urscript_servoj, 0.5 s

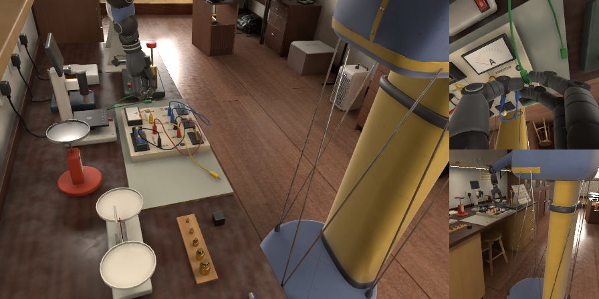R joints 88 43 -124 89 -63 7 -114, 712 -376 859, -20 1 -98, -34 -94 6, 0, tips 0 -11 159, 15 16 161, -15 2 157. Torso joints 892. Base. Camera 733 730 1431, -24 -77 -59, -97 23 9
servoj([1.5340, 0.7460, -2.1572, 1.5455, -1.0939, 0.1301, -1.9954])
rq_move(255)
set_thumb([0.000, -0.011, 0.159])
set_index([0.015, 0.016, 0.161])
set_middle([-0.015, 0.002, 0.157])
set_torso([0.892])
set_base([0.000, 0.000, 0.0000])

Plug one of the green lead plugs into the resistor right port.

servoj([1.5024, 0.7570, -2.1596, 1.6176, -0.9800, -0.0341, -2.0546])
set_thumb([0.000, 0.002, 0.151])
set_index([0.015, -0.002, 0.152])
set_middle([-0.015, -0.003, 0.155])
set_torso([0.891])
set_base([0.000, 0.000, 0.0005])
